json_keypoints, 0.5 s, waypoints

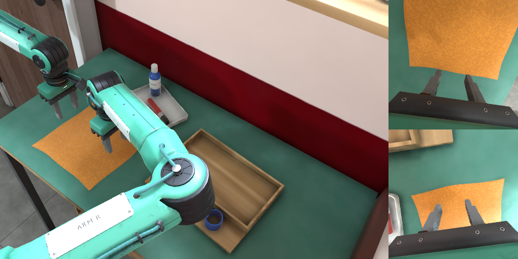R 499 60 65, 1 0 -100, -97 -26 -1, 50. L 438 259 62, -1 0 -100, -96 -27 1, 50. Base. Camera 258 -565 883, 42 50 -76, 80 -60 5
{"right": {"points": [498.3, 60.2, 185.4, 532.8, 69.1, 65.6, 465.2, 50.7, 65.3]}, "left": {"points": [438.9, 259.1, 182.1, 404.6, 249.0, 62.3, 472.0, 268.0, 61.9]}, "base": [0.0, 0.0, 0.000]}

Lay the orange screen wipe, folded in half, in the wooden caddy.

{"right": {"points": [491.1, 46.1, 132.9, 525.2, 56.0, 13.0, 457.9, 36.6, 12.7]}, "left": {"points": [435.6, 249.6, 135.5, 401.2, 239.6, 15.8, 468.6, 258.5, 15.3]}, "base": [0.1, 0.0, 0.000]}
